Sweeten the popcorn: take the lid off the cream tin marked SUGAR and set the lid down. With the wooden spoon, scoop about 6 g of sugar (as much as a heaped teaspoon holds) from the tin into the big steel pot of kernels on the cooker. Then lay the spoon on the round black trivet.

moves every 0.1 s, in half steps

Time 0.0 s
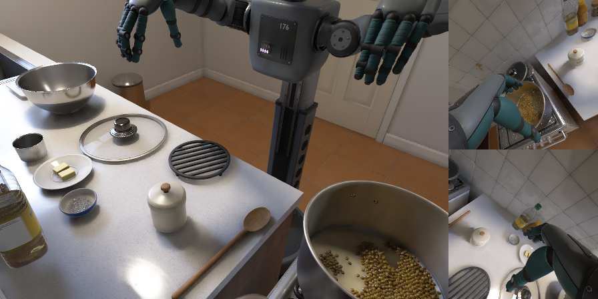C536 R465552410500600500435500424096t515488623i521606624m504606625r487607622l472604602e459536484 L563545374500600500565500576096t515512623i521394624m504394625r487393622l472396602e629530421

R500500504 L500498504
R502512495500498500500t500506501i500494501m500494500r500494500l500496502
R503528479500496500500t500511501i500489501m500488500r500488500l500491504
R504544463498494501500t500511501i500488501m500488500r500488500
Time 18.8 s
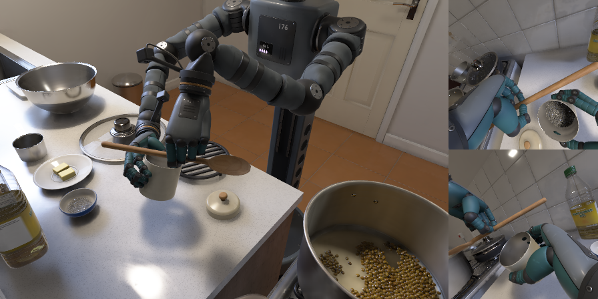C536 R467610380565527429440460430073t515503625i521591626m504592626r487593622l473589609e455584491 L478594370487599507512494599000t517464605i519445607m506455563r490457556l478458551e546576406

R498484514488494512500 L487468537502536504500e513476485
R498486514489494514500 L487470539503536505500e510482489
R497488517491494513500 L488472541503536505500
R497486517488494512500 L489472543502536504500
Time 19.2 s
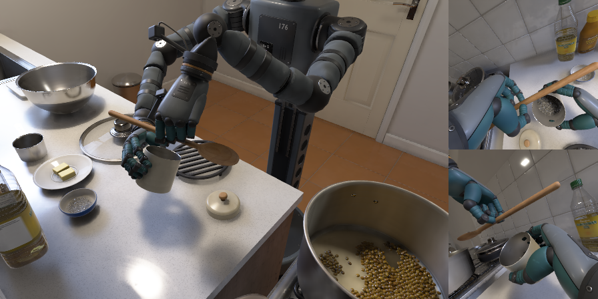C536 R466607383566527430448449431073t515503625i521591626m504592626r487593622l473589609e454582492 L474587378487598512539494592000t517464605i519445607m506455563r490457556l478458551e549572403

R496488515488494512500 L493476545504536503500
R498490514488494512500 L496480548502536504500
R498488514488494512500 L499486549502536504500t504481489i505520485
R497488517488494512500 L499486549504536503500
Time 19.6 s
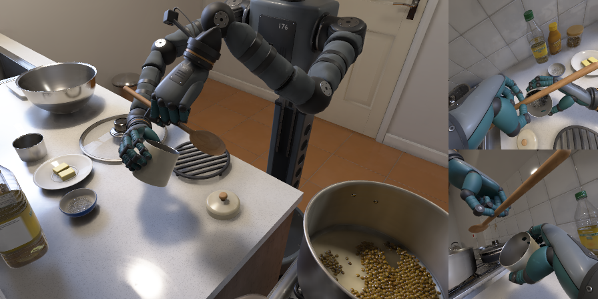C536 R464605386567527430457438434073t515503625i521591626m504592626r487593622l473589609e454582492 L473583389489598517563494578000t517464605i519445607m506455563r490457556l478458551e549573403

R497488517489492514500 L500486551504536503500
R496490515489494514500 L503488554503536505500
R499490516488494512500 L507492557503536505500
R499490516488494512500 L508496556502536504500
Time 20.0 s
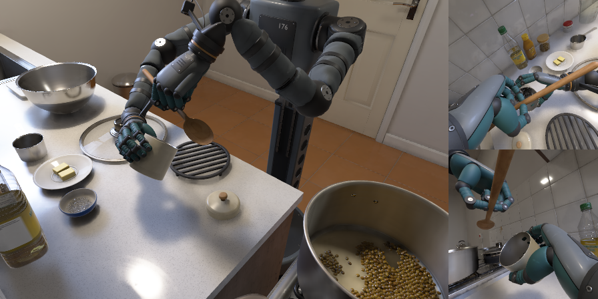C536 R463604389567528431466429438073t516503625i521591626m504592626r487593622l473589609e454581492 L473581400491597521582495558000t518464605i519445607m506455563r490457556l478458551e550575403

R497490517488494512500 L511496557502536504500
R497488517488494512500 L511498557504536503500
R497490517489494514500 L512500558504536503500
R497490517489494514500 L515502559502538504500
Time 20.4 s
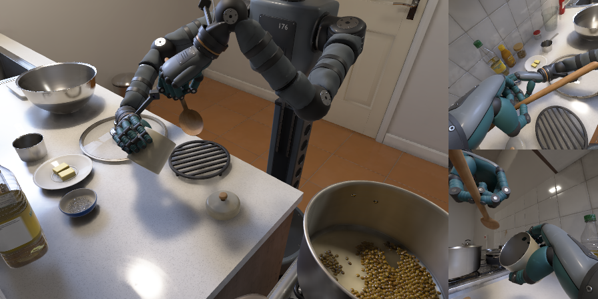C536 R462602392567529432477421443073t516503625i521591626m504592626r487593622l473589609e454581492 L475581413495597524594497533000t518464605i519445607m506455563r490457556l478458551e550578404

R497490517488494512500 L516504559502536504500
R497488517488494512500 L516504559502536504500e502512504
R498490519491492513500 L516506559502536504500e509502496
R498488519489494514500 L518508558504536503500e511502495
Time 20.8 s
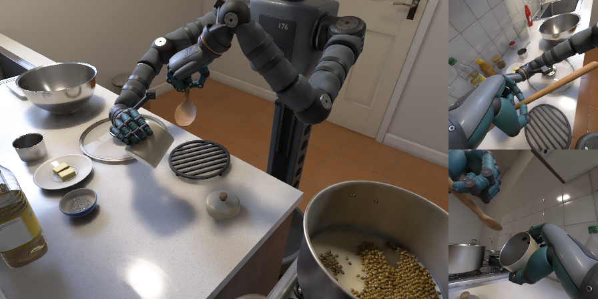C536 R460600395568530433487415449073t516503625i521591626m504592626r487593621l473589609e454581491 L479583426499597526600499506000t518464605i519445607m506455563r490457556l478458551e551581404

R498488519488494512500 L519510555504536503500
R496486520488494512500 L518510553502536504500
R498486519490494511500 L517510550502536504500
R498486519490494511500 L515510546502536504500e500502500
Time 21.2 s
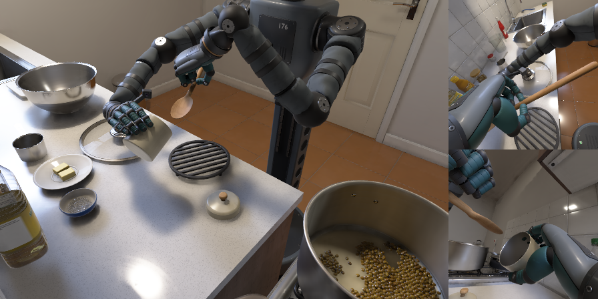C536 R459598399568530434497410456073t516503625i521591626m504592626r487593621l473589609e454580491 L482585437504596527598502478000t518464605i519445607m506455563r490457556l478458551e551583405

R499486516490494511500 L513510542502536504500e501498497
R500486513491496509500 L511510532504532503500e498500501
R501488513494496507500 L508508523504528503500e494504505
R501488513496498506500 L504506514502522504500t503481490e495498503
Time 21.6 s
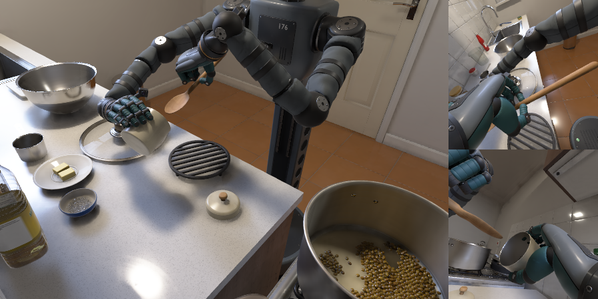C536 R457596401569531434505408461073t516503625i521591626m504592626r487593622l473589609e454579490 L484587443508596527590504456000t518464605i519445607m506455563r490457556l478458551e551583405

R502490510495498504500 L503504507501514502500
Rt500532496i499483499m501491499r500495500
hold
L503500501
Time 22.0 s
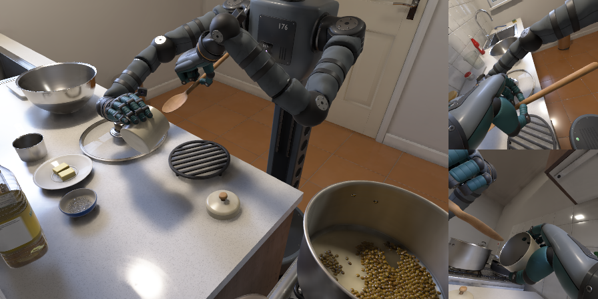C536 R457595402569531434506407463073t516503624i520591625m504592625r487592621l473589609e454579490 L484588444509596527588505452000t518464605i519445607m506455563r490457556l478458551e550583405

hold
hold
hold
L505498502
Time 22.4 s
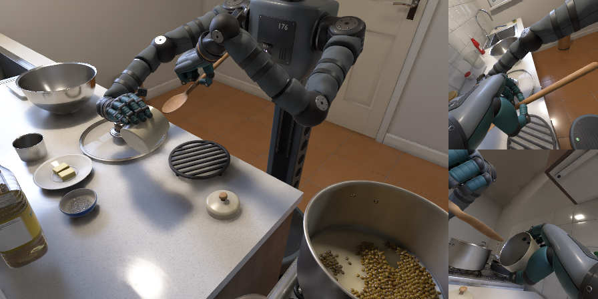C536 R457595402569531434506407463073t516503624i520591625m504592625r487592621l473589609e454579490 L484588444509596527588505453000t518464605i519445607m506455563r490457556l478458551e550583405

hold
hold
L504498500
R505496502
